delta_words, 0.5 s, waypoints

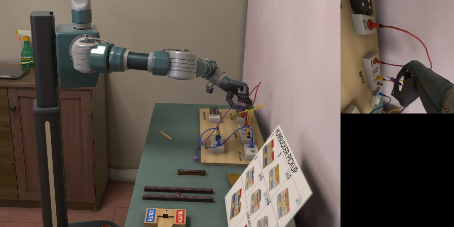R 289 590 1697, 13 56 -82, 99 0 15, 0, tips 19 36 106, 19 54 108, 7 45 63, -10 44 56, -22 42 51. Base. Camera 713, 1 34 94, 100 -2 0

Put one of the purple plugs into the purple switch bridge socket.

R right 28 down 39 near 15 tipnear 7 tipright 1t502522486i505478484m500500500r500500500l500500500 B500500500
